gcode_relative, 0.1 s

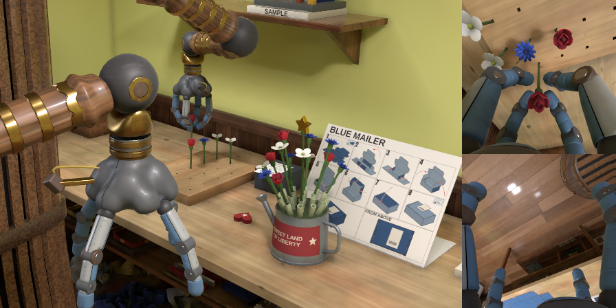R 497 -232 327, 0 0 -100, 0 100 0, 195, tips 0 -110 179, 109 0 179, 0 109 179, -109 0 179. L -108 871 166, -2 1 -100, 22 -97 -1, 27, tips 0 23 178, 24 0 177, 0 -23 177, -23 0 177. Camera 1037 -911 816, -46 82 -34, 87 49 2

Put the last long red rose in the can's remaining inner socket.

T2 G91 G1 X-0.7 Y1.0 Z-10.1 A0.0 B0.0 C0.0 S17.8
T2 M100 (index) -4.0 0.0 0.3
T2 M100 (middle) 0.0 3.3 0.3
T2 M100 (ring) 3.3 0.0 0.3
